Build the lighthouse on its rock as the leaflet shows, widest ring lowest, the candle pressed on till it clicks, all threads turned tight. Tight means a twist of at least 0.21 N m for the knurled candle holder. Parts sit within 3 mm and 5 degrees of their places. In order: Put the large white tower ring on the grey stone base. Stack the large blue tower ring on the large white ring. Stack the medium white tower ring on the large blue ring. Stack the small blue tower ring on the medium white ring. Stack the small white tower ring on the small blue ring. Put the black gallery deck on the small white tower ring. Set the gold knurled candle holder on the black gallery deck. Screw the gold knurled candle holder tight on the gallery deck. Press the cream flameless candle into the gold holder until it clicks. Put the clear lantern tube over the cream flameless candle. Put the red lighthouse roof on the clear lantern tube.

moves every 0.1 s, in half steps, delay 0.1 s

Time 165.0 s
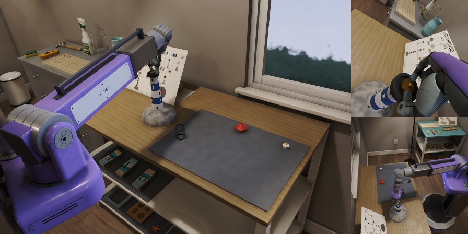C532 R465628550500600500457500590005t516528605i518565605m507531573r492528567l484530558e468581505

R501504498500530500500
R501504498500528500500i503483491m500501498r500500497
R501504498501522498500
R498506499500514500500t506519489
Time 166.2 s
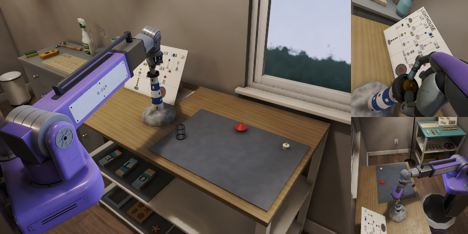C532 R464628549500600500498500600004t513530606i523565605m507533570r492529565l483531557e458581500

hold
hold
Rt507518487i502483491
Rt497514492i503482489
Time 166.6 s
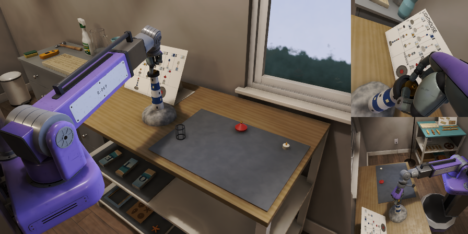C532 R464628550500600500490500599002t522531604i518564605m507533570r492529565l483531557e459581501

R508500493
Rt498514493l501500500
Rt498510495i501486491m500500503r499500501l500500502
R505498494t497500498i498496497m500502508r500499505l500501508
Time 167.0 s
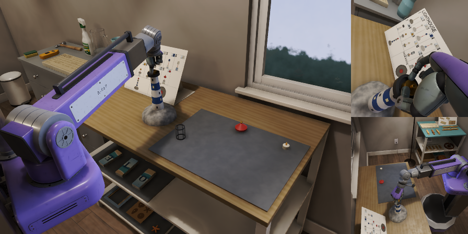C532 R464628550500600500491500600001t523532604i521564606m507533570r492529565l483531557e459581500

Rt496492500i497505499m500503514r499502510l500500510
R505496496t496490501i497508500m500503512r499502509l499501511
R505494496t495489501i498509501m499502509
R505490496t494489501i497505501r500501503l500502505
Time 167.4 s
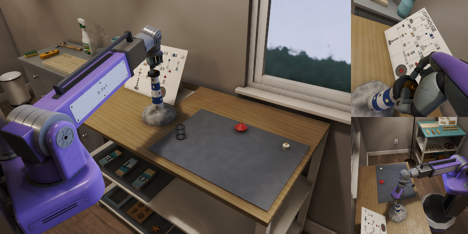C532 R464628550500600500491500600009t522529604i519570605m507535584r491530575l482531567e459581500

R505482494t493490500i498501500m500501502r500501502l500501502
R504472493t493491499l501501502
R503466495
R500460496t495496496
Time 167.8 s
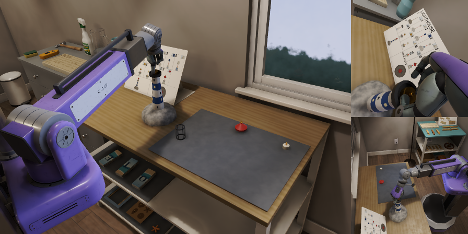C532 R465625550500600500491500600021t516518608i517573605m507536586r491532578l482532570e459579500

R498462495t496500494l500500501
Rt497502492
Rt498504491
Rt499505490
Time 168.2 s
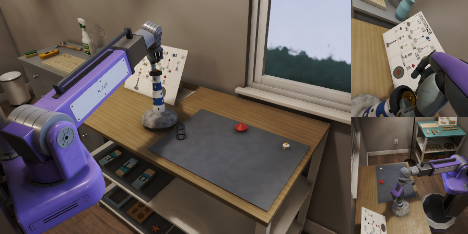C532 R465623549499600502491498600024t515516609i517573605m507536586r491532578l482532570e459577499

Rt499506489
Rt499506489
Rt499504489
Rt501501498i500501501m500500501
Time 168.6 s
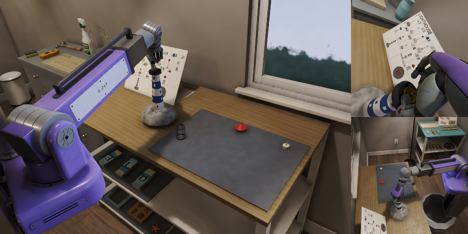C532 R465623550500600502491498600016t517523606i517573605m507536586r491532578l482532571e459577499

Rt501496504i500507508m499505510
Rt499486511i501517513m498523527
Rt496476512i503526512m499543533
Rt492473508i504524506m501561526
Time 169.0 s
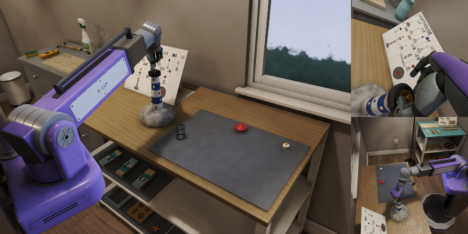C532 R465623550500600502491498600035t519516616i517584616m505548605r491532578l482532571e459577499

Rt495482503i505514501m502544511
R502500501t501489501i505505500m501528502
Rt503496500i503501500m500511499
Rt500498500
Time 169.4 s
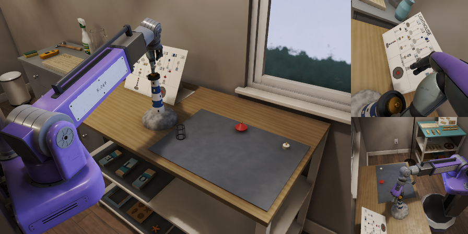C532 R465621550500600500491500600093t516491622i523603619m506601623r491532578l482532571e460575500

Rm500502500
Ri498500500m499489501
Ri495500500m499466496
Ri493500499m499442478
Ri494500499m501448468
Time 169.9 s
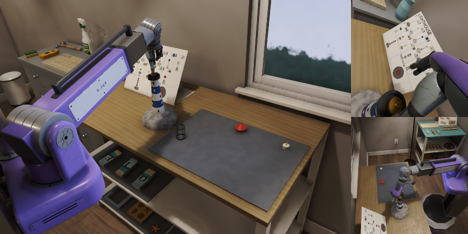C532 R465621550500600500491500600093t515490622i522603619m505592624r491532578l482532571e460575500

Rm501468474
Rm501489484
Rm501495492
Rm500496493
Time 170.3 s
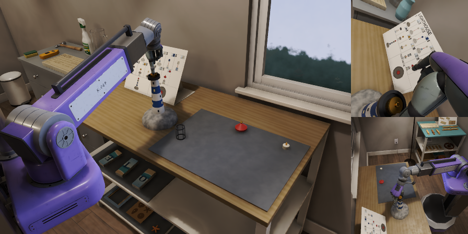C532 R465621550500600500491500600066t515490622i516603619m506540592r491532578l482532571e460575500

R501498494t500504500i500497501
R501498489t500508500i500494502
R503498486t500511500i500491502
R505498482t500510500i499490503
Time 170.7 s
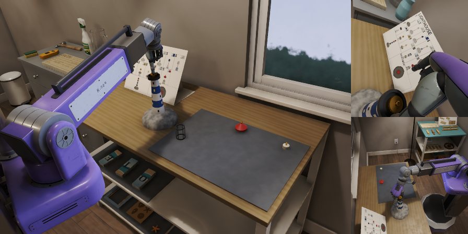C532 R465621549500600500491500600057t515496622i516600620m506536587r491532578l482532571e460575499

R504498479t500510495i499491499
R503498481t500511488i500491494
R503498481t500510487i500491489
R503500481t501509489i501491485
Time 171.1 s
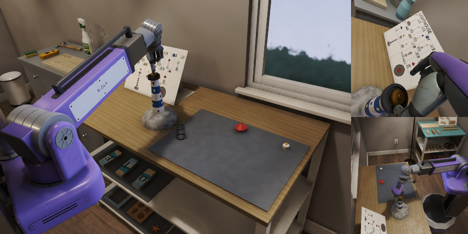C532 R466621545500600500491500600037t515510614i515587618m506536587r491532578l482532571e460575496

R504502484t501509493i501490489
R502506488t501506497i502490494
R503508490t501505498i501496498
R501510494t500504498i500497499
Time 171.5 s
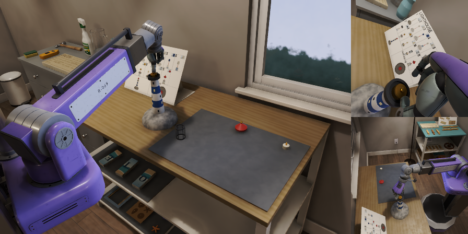C532 R466622542500600500491500600021t516519606i517575606m506536587r491532578l482532571e460577493

R500508496t500502499i500497499l501500500
Rt500507498i501491497m500499497r500499497l501500498
Rt500501500i500499500m500501500r500499500l501500500
R501498498m500501501
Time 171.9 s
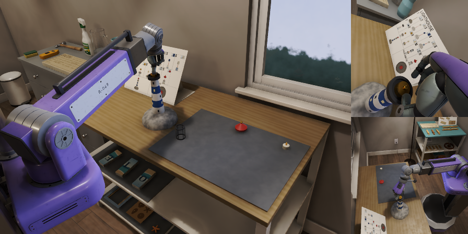C532 R467624542500600500491500600013t517524604i517570604m506536585r491531577l482532569e460578493

Rm500501502r500500501
hold
Rt500499500
R500502496
R500506496
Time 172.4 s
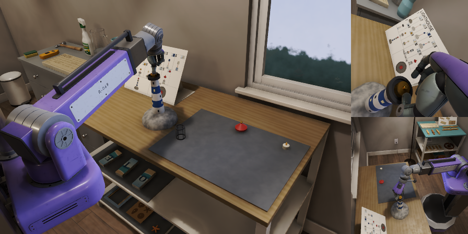C532 R467624542500600500491500600016t517523605i517573605m506537587r491531579l482532570e460578493

R499508497
R499508497
R499510497
R501510498
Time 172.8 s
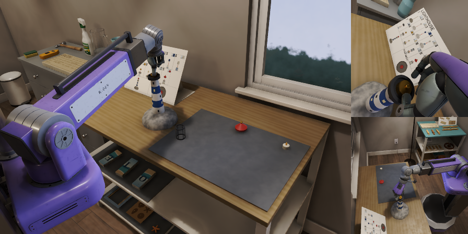C532 R466626542500600500491500600017t517523604i517573605m506537587r491531579l482532570e460579493

R501508498
R502508496
hold
R499502497
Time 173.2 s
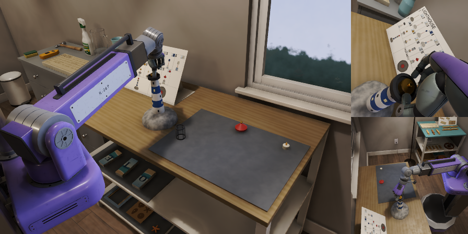C532 R467628542500600500491500600017t517523604i517573605m506537587r491531579l482532570e460581493

hold
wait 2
Rt500503499i500497500
Rt501505499i501495500
hold
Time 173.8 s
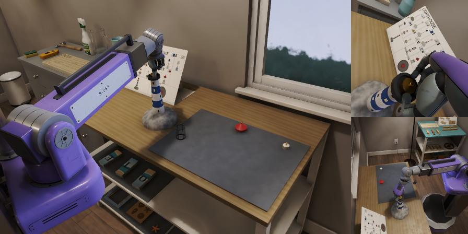C532 R466629542500600500491500600014t517525604i517571605m506537587r491531579l482532570e460582493

Ri501495500
Rt500502500i500495500
Rt500499500i500498499r500500499
Rt500506498i501492496m500499497r500499497l501500498
Rt501512495i503486492m500498496r500499496l501499496
Rt501515494i503484491m500498496r500499496l502499496
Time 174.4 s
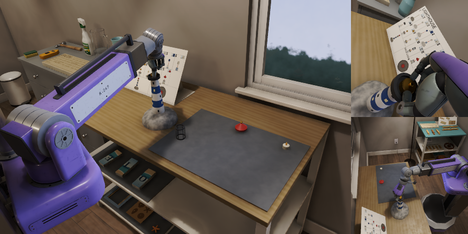C532 R466629542500600500491500600010t517527604i518567605m506536586r491531578l482532570e460582493

Ri502486493m500498496r500499496l502499496
Rt502517492i503484492m500498496r500499496l502500496
Rm500499496r500499496l501499496
Rm500499496r500499496l501499496
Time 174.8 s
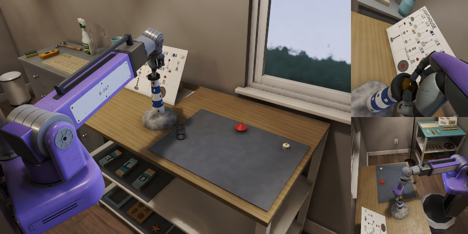C532 R466628542500600500491500600007t517528604i518565604m506534581r492530574l484531564e460581493

R501500498500504500500m500499496r500499496l500500497
R500502500500508500500m501499496r500499496
R500502500500514500500t501517491m501499496r500499496l500500498
R500502500500520500500m500499496r500499496l500500498
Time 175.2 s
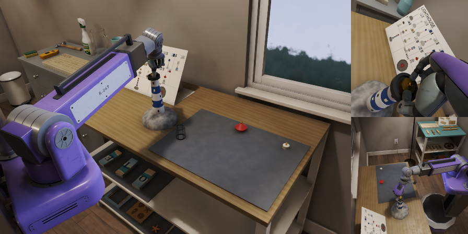C532 R467628542500600500495500600006t517528605i519565604m507532576r492529569l484530559e459581493

R500502500501524498500
R501502498501524498500t503517491i502484492m500500497r500500497l500501499
R501502498500524500500
R503502499500526500500
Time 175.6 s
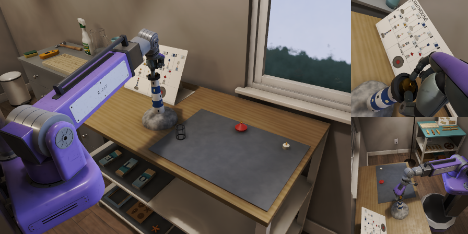C532 R466628542500600500509500600005t515528605i519565604m507532572r492528566l483530557e455582492

R503502499500526500500t506517491m500501498r500501497
R501502498500524500500
R501502498500522500500
R501502498500518500500
